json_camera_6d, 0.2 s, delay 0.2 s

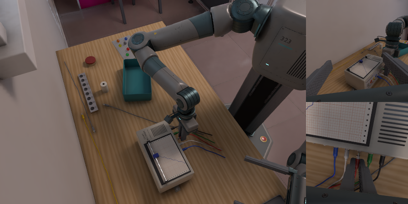R 134 158 968, 3 66 76, -41 -68 61, 10. L 271 235 634, -89 -26 37, 41 -79 45, 128. Base. Camera 948, -1 -55 -84
{"right": {"position": [0.134, 0.158, 0.968], "rotation": [-0.914, 0.324, -0.245, -0.405, -0.683, 0.608], "gripper": 0.010}, "left": {"position": [0.271, 0.235, 0.634], "rotation": [-0.179, -0.550, -0.816, 0.412, -0.795, 0.445], "gripper": 0.128}, "base": [0.000, 0.000, 0.000]}

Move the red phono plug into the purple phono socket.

{"right": {"position": [0.126, 0.161, 0.965], "rotation": [-0.915, 0.339, -0.220, -0.400, -0.684, 0.610], "gripper": 0.000}, "left": {"position": [0.271, 0.235, 0.634], "rotation": [-0.178, -0.550, -0.816, 0.412, -0.794, 0.446], "gripper": 0.128}, "base": [0.000, 0.000, 0.000]}
